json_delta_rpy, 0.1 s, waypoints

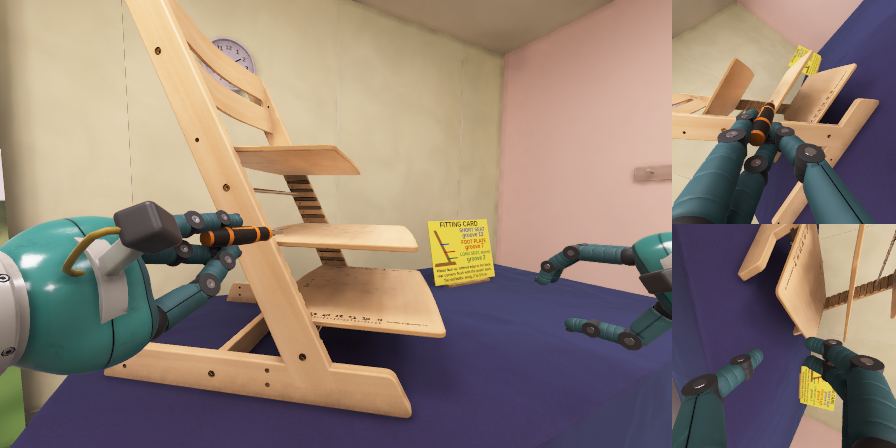R 492 -390 239, 83 25 -50, 47 15 87, 46, tips 0 -32 145, 12 31 147, -12 31 146. L 474 32 311, 84 -54 -5, -31 -39 -87, 0, tips 0 -10 148, 12 -37 158, -12 -13 156. Base. Head -11 4. Camera 198 -18 368, 98 -20 -8, -20 -98 0

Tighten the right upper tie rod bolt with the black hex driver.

{"right": {"position": {"x": 0.4, "y": 0.2, "z": 0.4}, "rotation": {"roll": -0.1, "pitch": 0.1, "yaw": -0.1}, "grip": 0.37, "thumb": {"thumb_x": 0.0, "thumb_y": 0.8, "thumb_z": 0.0}, "index": {"index_x": 0.0, "index_y": 0.8, "index_z": -0.3}, "middle": {"middle_x": 0.0, "middle_y": 0.2, "middle_z": 0.3}}, "left": {"position": {"x": 0.5, "y": 0.1, "z": 0.6}, "rotation": {"roll": -0.1, "pitch": -0.3, "yaw": 0.2}, "thumb": {"thumb_x": 0.0, "thumb_y": -36.7, "thumb_z": -33.2}, "index": {"index_x": 0.0, "index_y": 63.1, "index_z": -18.8}, "middle": {"middle_x": 0.0, "middle_y": 1.0, "middle_z": -0.4}}, "base": {"forward": 6.9, "left": -13.7, "turn_left": 0.9}, "head": {"pan": -0.6, "tilt": -0.1}}
